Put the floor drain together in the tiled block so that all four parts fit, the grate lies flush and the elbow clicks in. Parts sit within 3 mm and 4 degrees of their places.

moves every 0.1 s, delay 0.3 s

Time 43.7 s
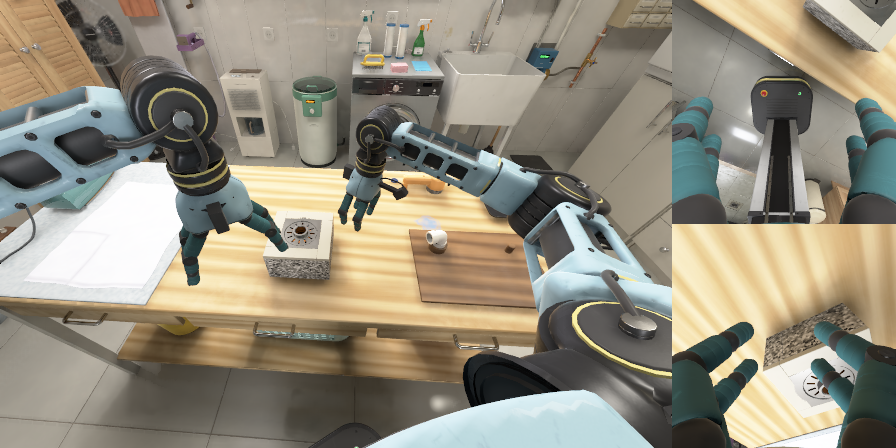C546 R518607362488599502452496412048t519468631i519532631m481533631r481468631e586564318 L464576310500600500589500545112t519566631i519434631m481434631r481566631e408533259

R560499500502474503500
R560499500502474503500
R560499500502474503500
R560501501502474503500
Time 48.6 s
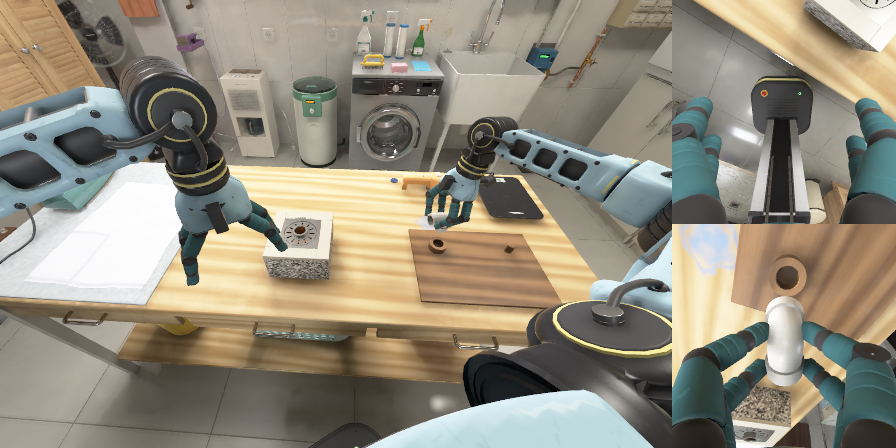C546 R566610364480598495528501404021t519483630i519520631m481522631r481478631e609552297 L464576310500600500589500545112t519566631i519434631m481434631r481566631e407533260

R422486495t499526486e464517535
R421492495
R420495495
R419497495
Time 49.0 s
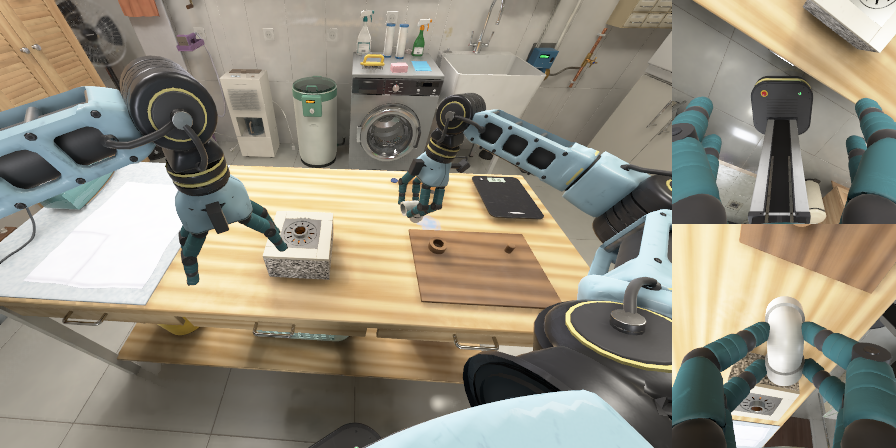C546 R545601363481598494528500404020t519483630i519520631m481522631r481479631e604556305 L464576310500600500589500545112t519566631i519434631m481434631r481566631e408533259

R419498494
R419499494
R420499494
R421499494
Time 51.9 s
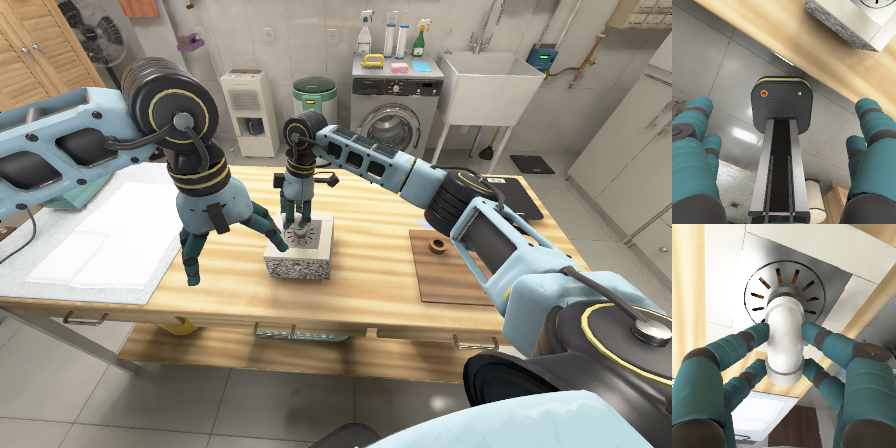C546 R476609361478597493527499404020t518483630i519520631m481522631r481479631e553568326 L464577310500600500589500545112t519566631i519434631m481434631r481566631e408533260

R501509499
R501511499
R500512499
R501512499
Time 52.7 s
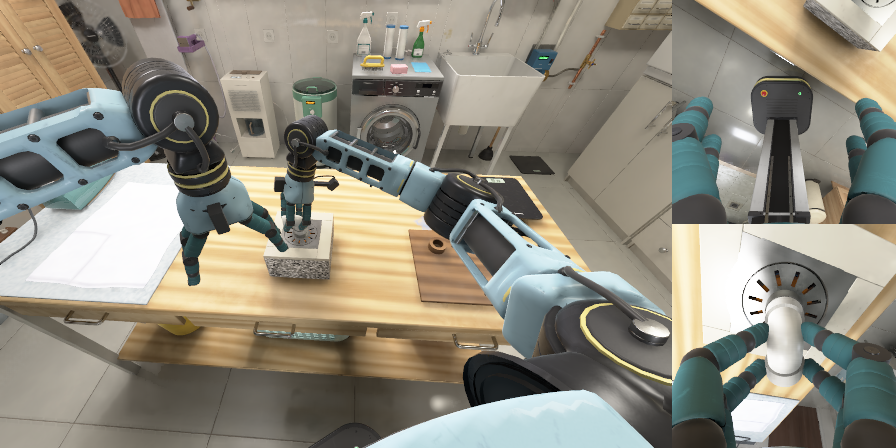C546 R476611362477597493527500404020t518483629i519519630m481522631r481479631e553569327 L464577311500600500589500545112t519566631i519434631m481434631r481566631e408533261

R500500499t500499500i500501500m500501500r500499500
R500500499t500497500i500503500m500503500r500497500
R501499499t500495500i500504500m500504500r500495500
Rt500484501i500514500m500513500r500487500
Ri500514500m500513500r500489500
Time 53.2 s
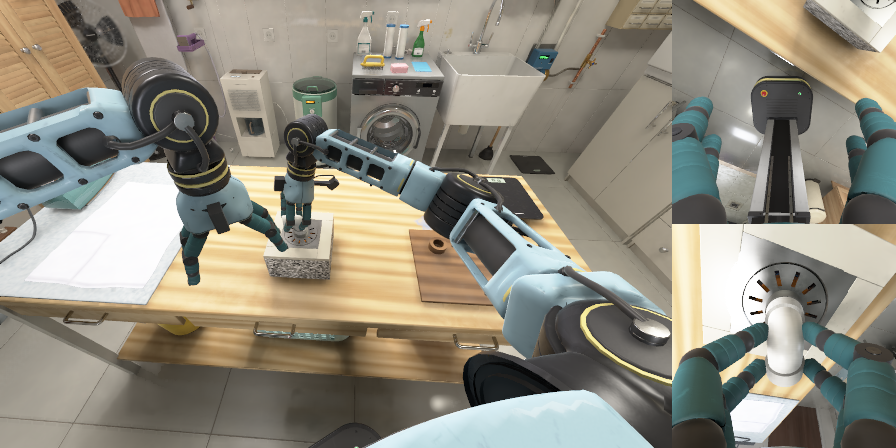C546 R476611361478597493527499404024t518481630i519521630m481524631r481477631e553569326 L464577311500600500589500545112t519566631i519434631m481434631r481566631e408533260

Rt500490501i500510500m500507500r500493500
Ri500504500m500501500
R499498499
R499494499
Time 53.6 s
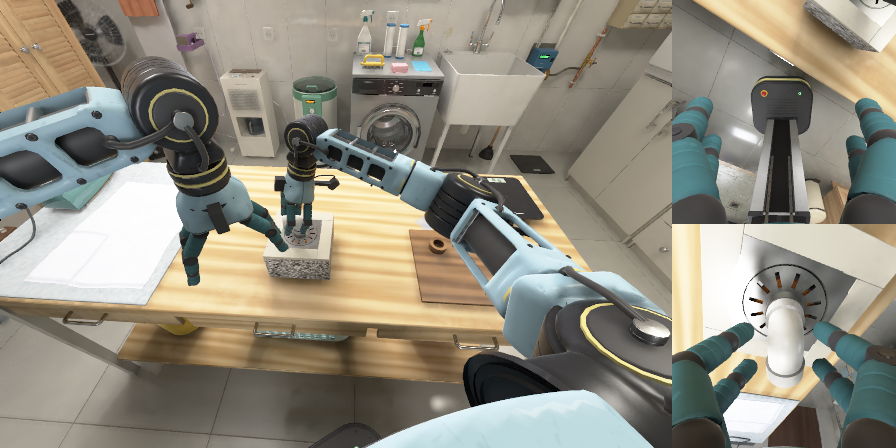C546 R476611361478597493527499404050t518467631i519533631m481536631r481466631e554569326 L464577310500600500589500545112t519566631i519434631m481434631r481566631e408533259

R500488499
R500479498
R501470498
R507460500
R516454503
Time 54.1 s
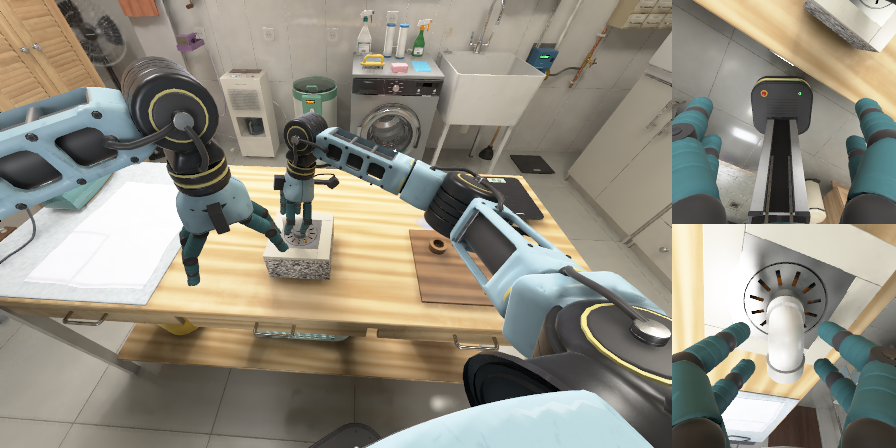C546 R476609361477597493527499404054t518465631i519535631m481535631r481465631e553568326 L464577310500600500589500545112t519566631i519434631m481434631r481566631e408533259

R530457507
R543464509
R548474511
R547483510
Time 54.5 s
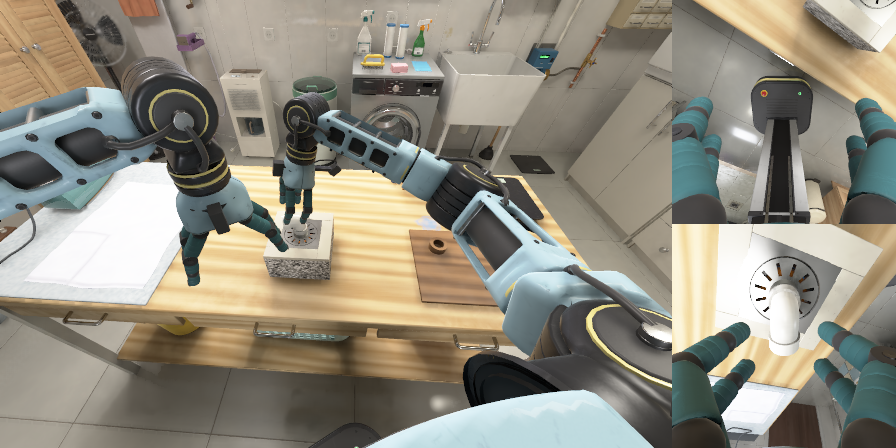C546 R478599361477597493527500404054t518465631i519535631m481535631r481465631e554564327 L464577310500600500589500545112t519566631i519434631m481434631r481566631e408533259

R539490509
R530494506
R519496503
hold
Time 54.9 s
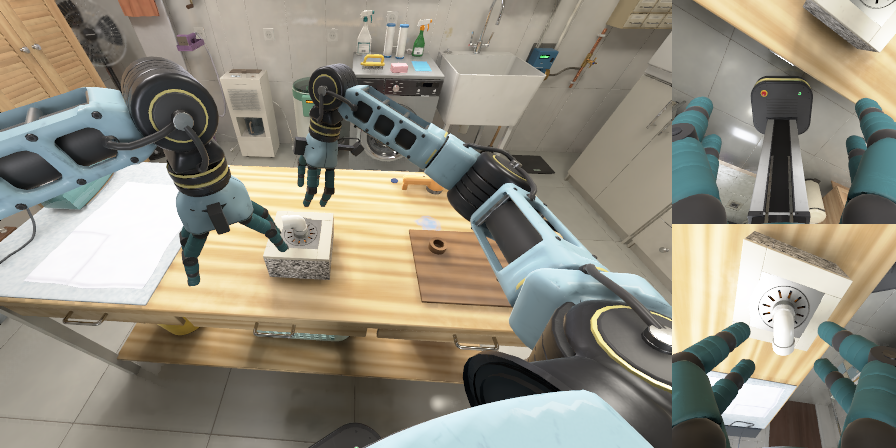C546 R490590364477597493527500404054t518465631i519535631m481535631r481465631e563561327 L464577310500600500589500545112t519566631i519434631m481434631r481566631e408533259

hold
hold
hold
hold
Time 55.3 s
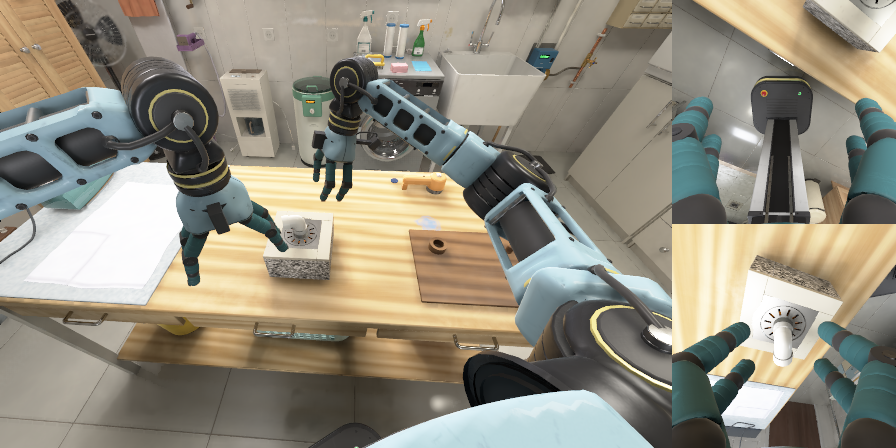C546 R498588366477597493527499404054t518465631i519535631m481535631r481465631e568560326 L464577310500600500589500545112t519566631i519434631m481434631r481566631e408533259

hold
hold
hold
hold
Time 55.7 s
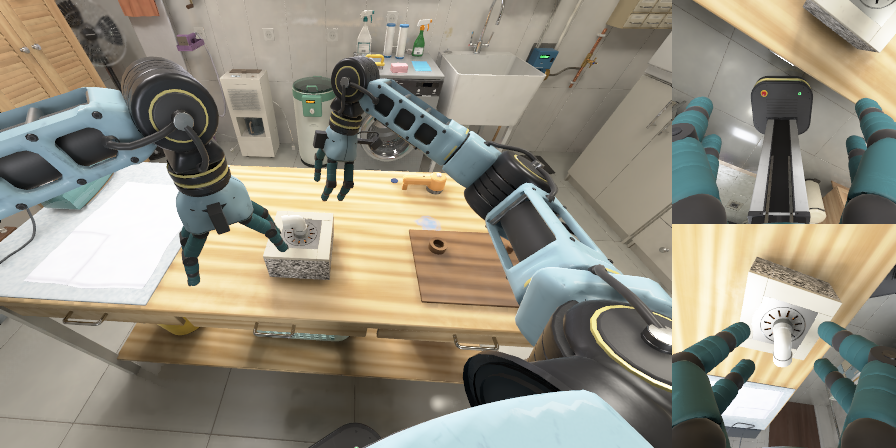C546 R498588366478597493527499404054t518465631i519535631m481535631r481465631e568560326 L464577310500600500589500545112t519566631i519434631m481434631r481566631e408533259

hold
hold
hold
hold
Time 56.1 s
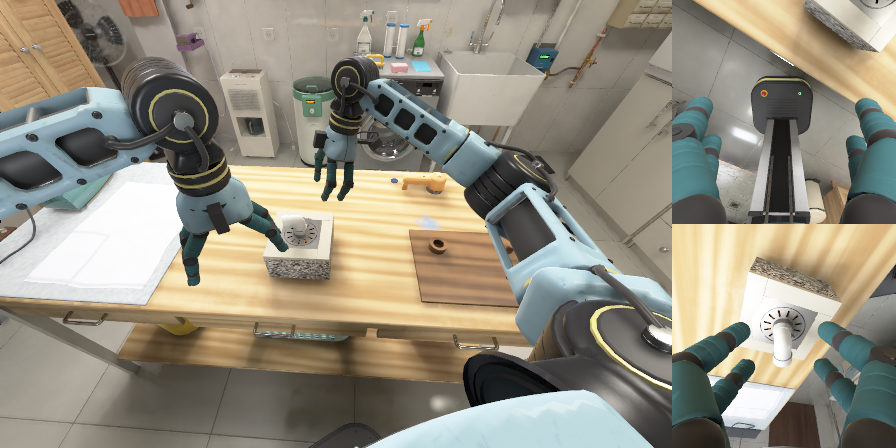C546 R498588366478597493527499404054t518465631i519535631m481535631r481465631e568560326 L464577310500600500589500545112t519566631i519434631m481434631r481566631e408533259

done
